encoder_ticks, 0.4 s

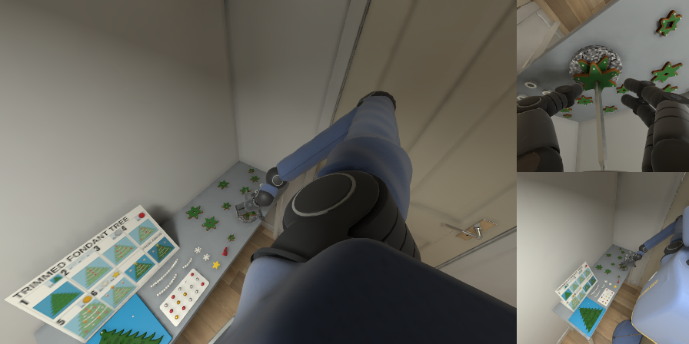R joints 48 89 -95 135 -22 -53 46, 461 -505 109, 48 -16 -87, 51 85 13, 67, tips 0 -46 173, 15 44 175, -15 44 175. Torso joints 896. Base. Head -55 43. Camera 101 -79 898, 42 -60 -68, -82 -57 0
2592,3066,963,3582,1793,1448,2576,67,0,-46,173,15,44,175,-15,44,175,896,0,0,2048,1419,2532

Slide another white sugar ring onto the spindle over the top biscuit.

2677,3152,916,3572,1683,1573,2602,67,0,-46,173,15,44,175,-15,44,175,900,0,0,2048,1419,2532
